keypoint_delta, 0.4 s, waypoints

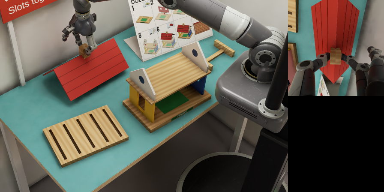R -220 1268 1515, -3 100 3, -68 -5 74, 25, tips 0 -27 175, 30 103 172, 0 21 177, -30 104 172. Camera 1443, 2 72 70, 100 -3 0

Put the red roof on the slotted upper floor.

R537456487489499511509500489t500526489i500492503m500463480r500493503
